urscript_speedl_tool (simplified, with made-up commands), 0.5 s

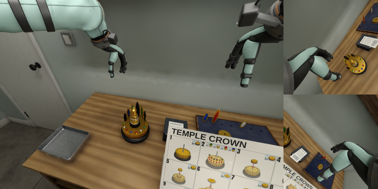R 227 137 270, 0 100 0, 26 0 97, 81, tips 13 -10 103, 18 89 104, 3 90 105. L -96 202 422, -8 99 -14, -44 -16 -88, 50, tips 13 -8 105, 20 -71 106, 5 -71 105. Base. Head 15 31. Camera 598, -1 59 81, 100 2 0

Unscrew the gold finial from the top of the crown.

right: speedl(in_tool([0.000, -0.001, 0.000, 0.00, 0.00, 0.00]), a=5)
right: rq_move(0)
right: set_thumb([0.000, 0.000, 0.000])
right: set_index([0.000, 0.000, 0.000])
right: set_middle([0.000, 0.000, 0.000])
left: speedl(in_tool([0.046, -0.101, 0.215, -0.30, -0.09, 0.38]), a=5)
left: rq_move(114)
left: set_thumb([0.000, -0.004, 0.000])
left: set_index([0.000, 0.002, 0.000])
left: set_middle([0.000, 0.004, 0.000])
set_base([0.000, 0.000, 0.000])
set_head([0.00, 0.00])
